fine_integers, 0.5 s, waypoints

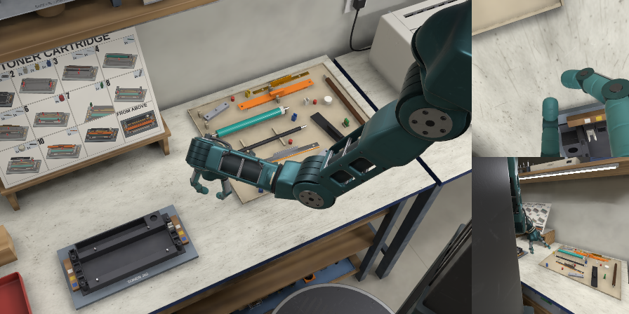R 487 33 78, -1 3 -100, -29 96 3, 90, tips 0 -116 131, 19 11 153, -19 11 153. Base. Camera 11 634 1252, 34 -49 -80, -81 -59 3
48707,3327,7760,4578,-31025,-435,9013,0,-11600,13133,1891,1092,15268,-1928,1113,15263,0,0,0

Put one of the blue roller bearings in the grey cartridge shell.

44809,-1498,7150,-4834,-31157,-1953,9020,0,-11557,13125,1929,1072,15285,-1963,1133,15284,-3,0,3
